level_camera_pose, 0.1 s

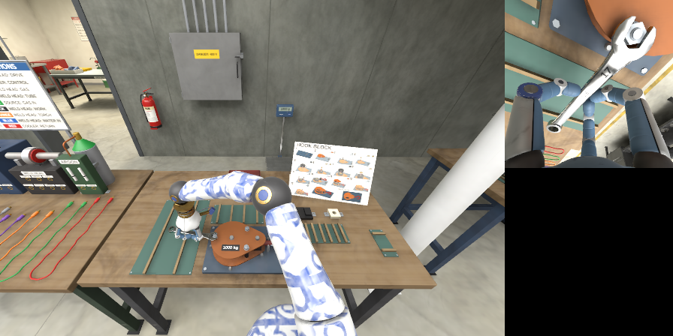R -242 678 438, -2 100 -1, -8 -1 -100, 13, tips 0 -22 132, 4 7 132, -11 6 131. Base. Camera 745, 0 60 80, 100 0 0
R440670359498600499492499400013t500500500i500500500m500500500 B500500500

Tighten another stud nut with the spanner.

R440670362498600500484499401000t500507496i499490496m500497499
